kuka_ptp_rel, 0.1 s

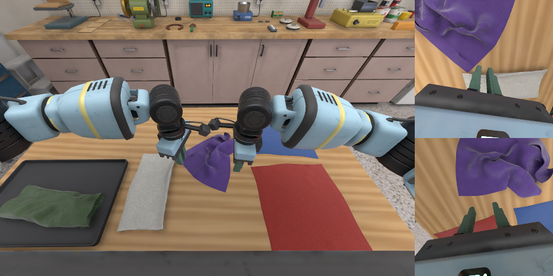R joints 100 30 -82 110 80 -93 -6, 442 -93 936, 1 4 -100, 99 -11 1, 39. L joints 108 28 -94 104 88 -83 -33, 457 83 930, -2 -5 -100, -95 32 0, 13. Torso joints 447. Base. Head 0 49. Camera 168 0 1358, 66 0 -75, 0 -100 0

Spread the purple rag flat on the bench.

R: PTP_REL {A1 -0.40, A2 -0.48, A3 -0.17, A4 0.46, A5 -0.56, A6 0.02, A7 2.41}
L: PTP_REL {A1 -0.29, A2 -0.34, A3 -0.09, A4 -1.05, A5 -0.20, A6 0.15, A7 -3.50}
L: GRIP(11.0)
